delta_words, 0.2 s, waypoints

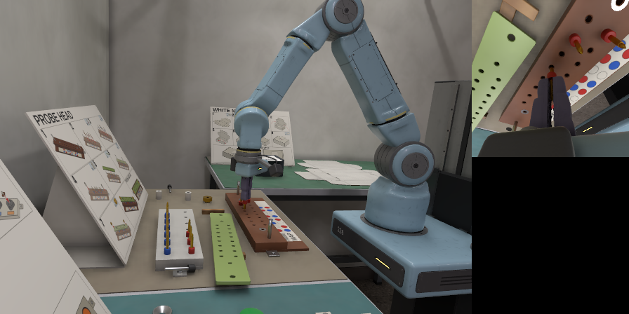R 41 239 798, 0 100 0, 54 0 84, 3. Base. Camera 306, 1 17 98, 100 -7 0

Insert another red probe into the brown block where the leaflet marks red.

R down 5 close 3 B500500500
